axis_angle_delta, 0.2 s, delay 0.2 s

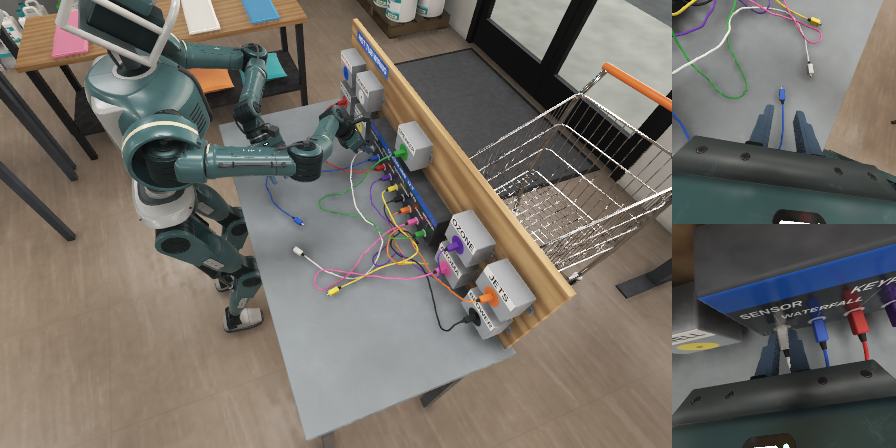R 638 -53 909, 64 -1 -77, -2 -100 0, 14. L 301 -151 984, 20 -62 -76, -95 -30 -1, 29. Base. Camera 190 -927 1824, 20 54 -82, 94 -35 1

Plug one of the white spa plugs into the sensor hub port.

right position: 0.0 0.0 0.0; rotation: 0.95 -0.32 -0.01 0.5; gripper: 2.6
left position: 0.6 -1.3 -5.2; rotation: 0.05 1.00 0.02 0.1
base: 0.0 0.0 0.0
